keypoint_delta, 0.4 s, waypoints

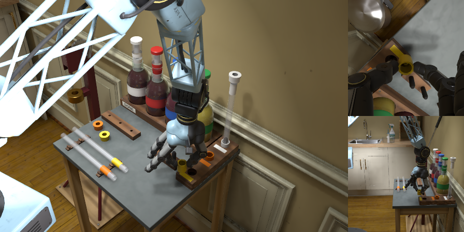R 39 837 796, -4 100 0, -100 -4 -2, 24, tips 0 -25 175, 30 105 172, 0 22 178, -30 100 175. Camera 935, 1 63 77, 100 -1 0

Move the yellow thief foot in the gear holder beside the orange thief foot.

R533514516486500501515502501t500515495i500504497m500479492r500499501
